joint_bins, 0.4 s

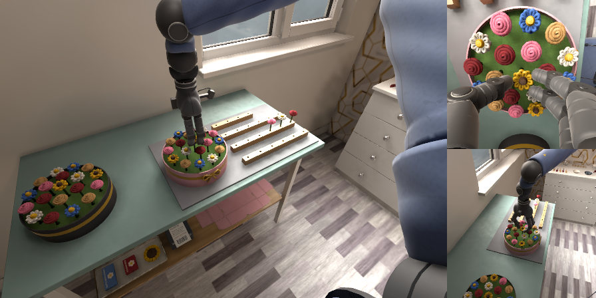R joints 122 27 -118 113 -68 21 -12, 699 -92 142, 0 0 -100, -100 -8 0, 27, tips 0 -25 177, 15 25 178, -15 23 177. Torso joints 573. Base. Camera 136 -29 595, 70 -22 -68, -30 -96 0

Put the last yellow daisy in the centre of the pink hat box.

126 128 127 128 130 126 128 19 128 128 128 128 128 128 128 128 128 128 128 128 128
